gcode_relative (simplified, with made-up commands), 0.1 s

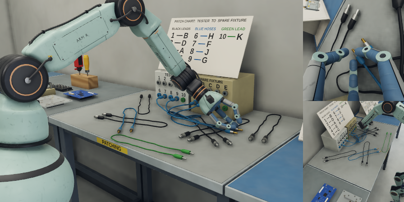R 597 -271 24, 20 -76 -62, -15 60 -79, 20, tips 0 -19 146, 15 3 144, -16 9 146. Base. Camera -370 -846 415, 67 69 -26, 71 -70 -4

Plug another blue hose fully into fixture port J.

G91 G1 X0.0 Y0.0 Z0.0 A0.0 B0.0 C0.0 S23.3
M100 (index) 0.8 0.5 1.2
